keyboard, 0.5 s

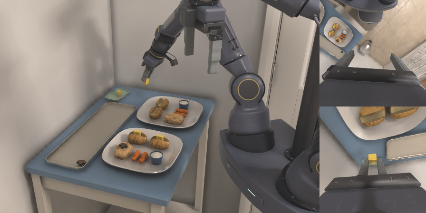R -55 635 1498, -36 91 19, -46 0 -89, 24. L 92 284 779, 0 100 0, 34 0 -94, 110. Base. Camera 766, 0 46 89, 100 -1 0

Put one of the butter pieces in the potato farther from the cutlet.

R> d66 f12 s41 q7 x1
